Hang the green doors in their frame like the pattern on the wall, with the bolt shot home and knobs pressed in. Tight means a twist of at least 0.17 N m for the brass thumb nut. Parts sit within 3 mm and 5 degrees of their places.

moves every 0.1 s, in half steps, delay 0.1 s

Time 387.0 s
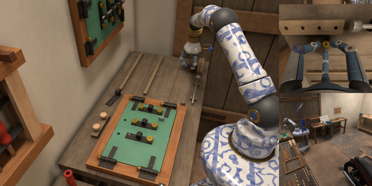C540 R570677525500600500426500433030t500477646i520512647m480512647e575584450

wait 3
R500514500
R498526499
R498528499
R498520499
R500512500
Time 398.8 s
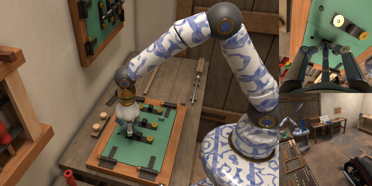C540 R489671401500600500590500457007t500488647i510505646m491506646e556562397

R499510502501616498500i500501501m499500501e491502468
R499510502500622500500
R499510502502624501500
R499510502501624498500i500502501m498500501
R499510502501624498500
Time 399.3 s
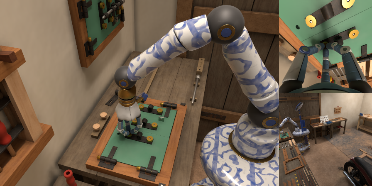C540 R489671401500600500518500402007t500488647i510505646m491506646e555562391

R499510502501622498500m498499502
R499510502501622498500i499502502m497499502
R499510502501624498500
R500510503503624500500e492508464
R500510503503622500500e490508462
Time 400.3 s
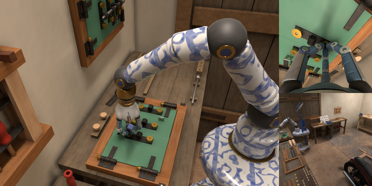C540 R489671401500600500417500556006t500488647i510505646m492505646e552564374

R500510503501624498500t500501500
R502510501501624498500
R503510503501624498500t500502499i500505502m495501502
R502510501501624498500m495502502
R502510501501622498500i501506502m495502502
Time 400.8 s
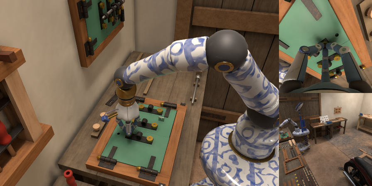C540 R489671401500600500502500600006t500487647i509504646m491505646e550567367

R502510501500622500500m495502502e486528458
R502510501500622500500t500502499i502506502
R503510500501622498500i502507502
R502508501501616498500t500502499i503506502m496502502
R500502500500574500500i503506502
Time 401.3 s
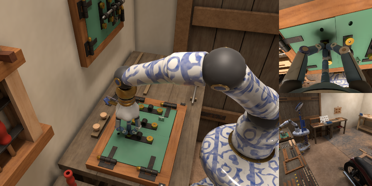C540 R489671401500600500591500542006t500488647i508505646m490505646e548573357

R500494500500520500500t500502499i504506502
R501494498500456500500t500501500
R501496498500406500500t500499501i501499500m500500501
R502498501500384500500i499496499m503499499e509476532
R499498502500380500500i499495498
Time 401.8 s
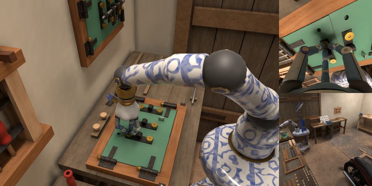C540 R489670401500600500584500554011t500489647i511510648m487507648e549571359

R500500500500380500500i499497499
R500500500498378499500m502499499
R500500500498378499500
R500500500497380500500e507484532
R500498500497380500500
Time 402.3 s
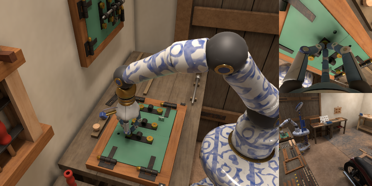C540 R489670401501600500500500600007t500489647i510506647m490506647e551567368

R500500500500378500500
R500500500500378500500
R500500500498380499500
R500498500497380500500
R500500500497380500500
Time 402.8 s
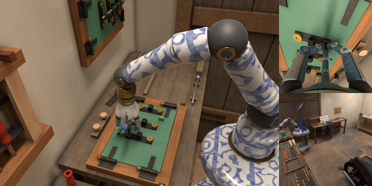C540 R489670401501600500410500544007t500489647i510506647m490505647e553564376

R500500500500380500500e506494524
R500500500500380500500
R501500498498378499500
R500500500498378499500
R500500500499380502500
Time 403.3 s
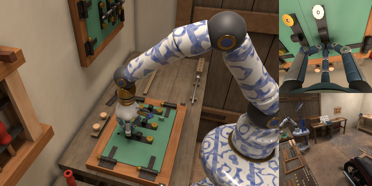C540 R489670401500600500421500439007t500489647i510506647m490505647e554562384

R500500500499380502500
R500498500500378500500e504498520
R500500500500378500500
R500500500500380500500
R500500500498380499500
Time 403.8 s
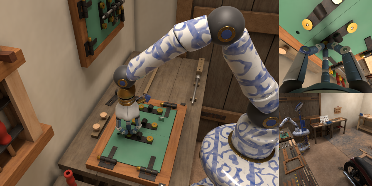C540 R489670401500600500531500405007t500489647i510506647m490505647e555561392

R500500500498380499500
R500500500499386502500
R502500501499428502500
R500500500500474500500
hold
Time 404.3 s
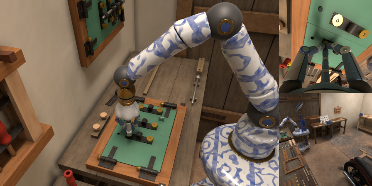C540 R489670402500600500592500461007t500489647i510506647m490505647e556562398

hold
R502508501
R503514500500508500500
R500512500500550500500e493502483
R500510500500594500500e492502472
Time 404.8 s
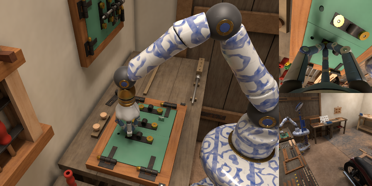C540 R489671401500600500592500461007t500489647i510506646m490505646e556562398

R500510500500618500500m500501501
R500510500500624500500i499501501m499501501
R499510502501624498500
R499510502501622498500
R499510502501622498500
